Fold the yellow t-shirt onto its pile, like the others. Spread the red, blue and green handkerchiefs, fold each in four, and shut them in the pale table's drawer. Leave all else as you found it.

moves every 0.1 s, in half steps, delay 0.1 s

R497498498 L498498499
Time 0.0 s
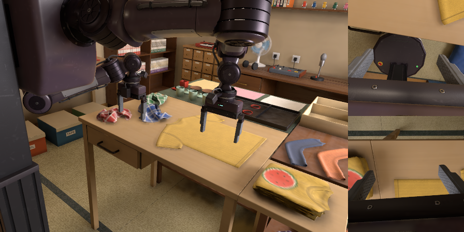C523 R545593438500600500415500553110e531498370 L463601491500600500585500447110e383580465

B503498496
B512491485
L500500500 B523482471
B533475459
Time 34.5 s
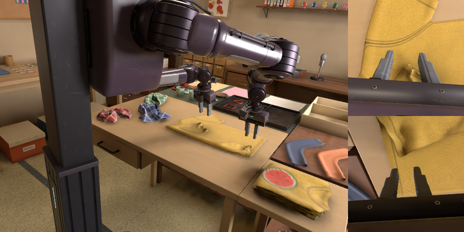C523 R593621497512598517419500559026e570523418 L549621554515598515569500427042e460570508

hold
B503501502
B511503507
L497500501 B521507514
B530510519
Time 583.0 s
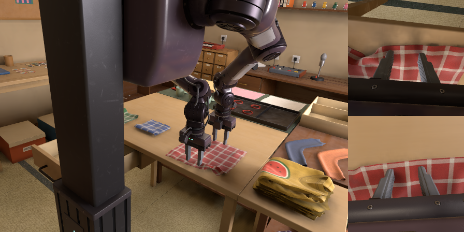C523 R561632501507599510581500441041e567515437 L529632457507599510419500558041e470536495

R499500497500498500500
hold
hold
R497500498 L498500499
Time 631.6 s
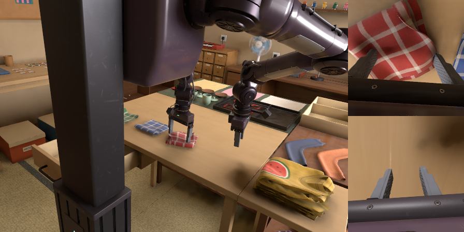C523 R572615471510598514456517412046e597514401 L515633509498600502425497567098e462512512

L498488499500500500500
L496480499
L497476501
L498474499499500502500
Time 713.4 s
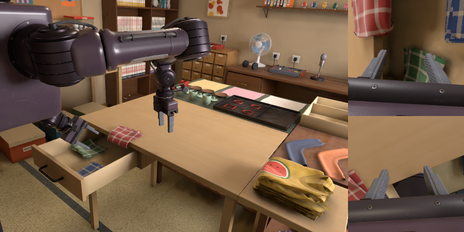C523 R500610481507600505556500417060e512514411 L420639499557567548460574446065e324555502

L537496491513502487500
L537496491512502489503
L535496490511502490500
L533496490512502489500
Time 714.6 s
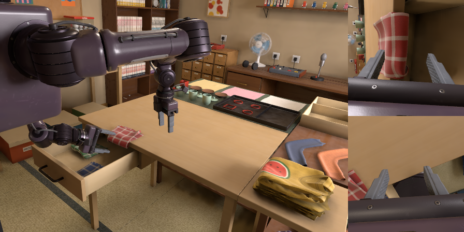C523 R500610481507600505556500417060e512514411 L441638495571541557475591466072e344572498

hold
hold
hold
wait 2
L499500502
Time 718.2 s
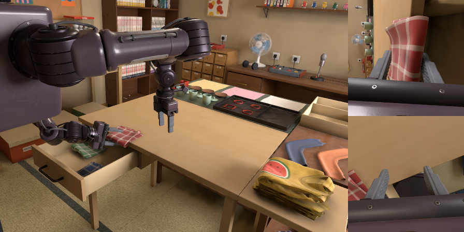C523 R500610481507600505556500417060e512514411 L448634502571537560477593470049e347571500

L498494496
L498496496501500498496
L497496498
L498496496500500500496
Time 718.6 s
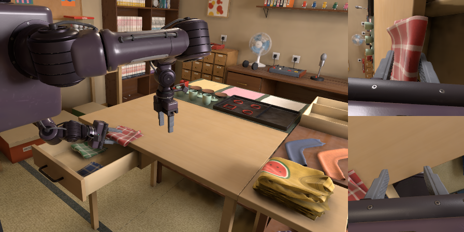C523 R500610481507600505556500417060e512514411 L448633501572536560478593470040e346571499

L498494496
L498494496500500500496
L498494496
hold
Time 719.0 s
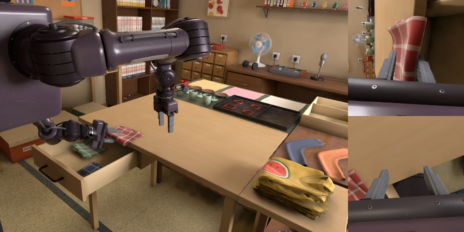C523 R500610481507600505556500417060e512514411 L448632501572537560478593470032e346571500

hold
L498498499
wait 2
L498498499500502500494
L500498500500502500488
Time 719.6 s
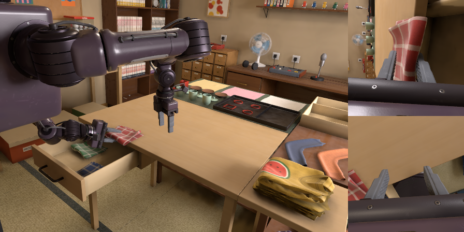C523 R500610481507600505556500417060e512514411 L447632501572537559478593470032e346570500

L498500499
L499502497500500500482
L498504496
L498504496500500500485
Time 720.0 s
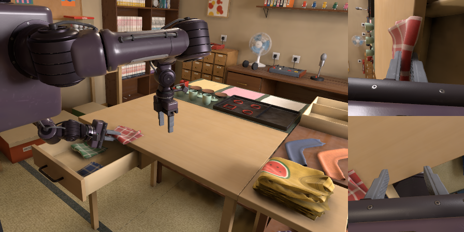C523 R500610481507600505556500417060e512514411 L447633501572537559477593470015e346570500

L498504496
L498504496
L498504496
L498504496
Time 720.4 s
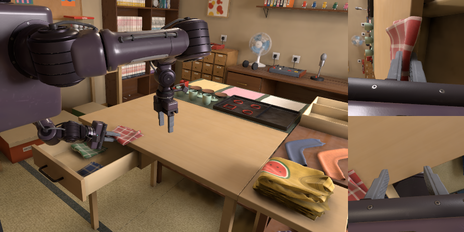C523 R500610481507600505556500417060e512514411 L447634500572537559477593470012e346571499

L497502498
L497502498
hold
L499500497
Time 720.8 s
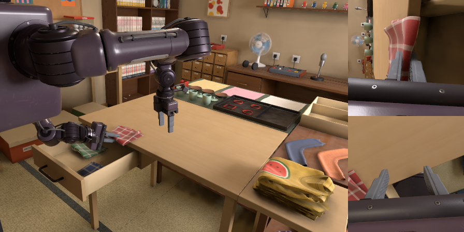C523 R500610481507600505556500417060e512514411 L447635500572537559477593470012e346571499

hold
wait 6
L494500491
L487500484499500502500
L486500481
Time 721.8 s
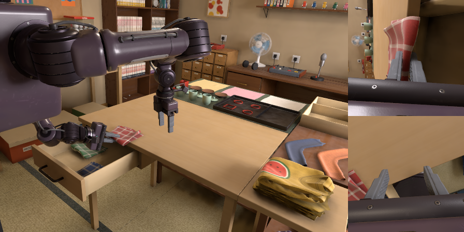C523 R500610481507600505556500417060e512514411 L446635499572537559477592470012e345572498

L486502481496498502500e503500499
L488504482495498504500
L490504486495500504500
L490508486495500504500
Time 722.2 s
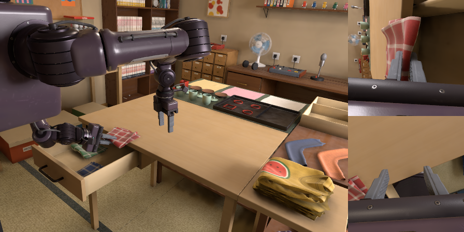C523 R500610481507600505556500417060e512514411 L443636495571541558475591467012e345572498

L490512486494498506500
L492516487493498507500
L493516488491500506500
L492516490491500506500
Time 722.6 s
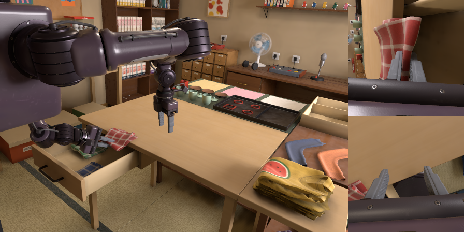C523 R500610481507600505556500417060e512514411 L442639493568547556471588462012e344572498

L493518493491498506500
L493518493491498506500
L494516491492500509500
L495516490492500509500
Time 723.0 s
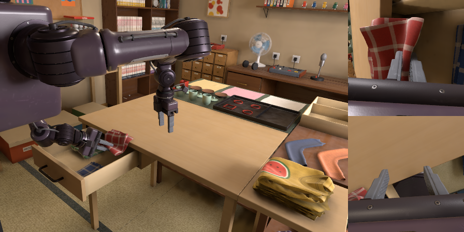C523 R500610481507600505556500417060e512514411 L440643491565554554467584456012e343571498

L494516491491500506500
L495516492491500506500
L495516492491498506500
L495516492491498506500
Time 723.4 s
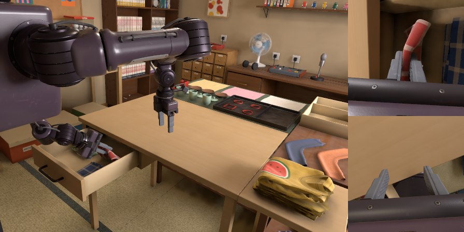C523 R500610481507600505556500417060e512514411 L439647490562561550463578450012e341571498

L494516494493500507500
L493516493493500507500e498494506
L494516494493500507500
L496516495493500507500
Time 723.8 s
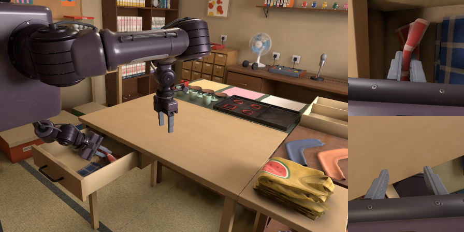C523 R500610481507600505556500417060e512514411 L438651488558567547460573445012e341570499

L496514495494498506500
L494514494494498506500
L497514493494500506500
L496514495495500504500
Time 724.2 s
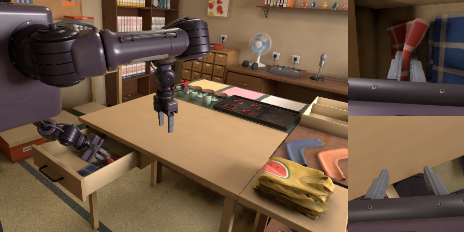C523 R500610481507600505556500417060e512514411 L438654488554572544457569441012e340571498

L498510496495500504500
L498506496
hold
hold
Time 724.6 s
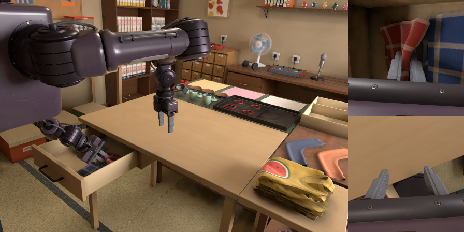C523 R500610481507600505556500417060e512514411 L437657487553574542455566440012e340571498

hold
L498498496500498500500
L494496494497498501500
L492496490496498499500
L492496490496498499500
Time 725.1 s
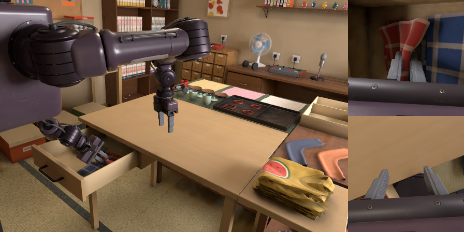C523 R500610481507600505556500417060e512514411 L437656487552575541456565438012e339571498

L492496487496498502500
L492496487496496502500
L492496487494496501500
L492496487496498499500
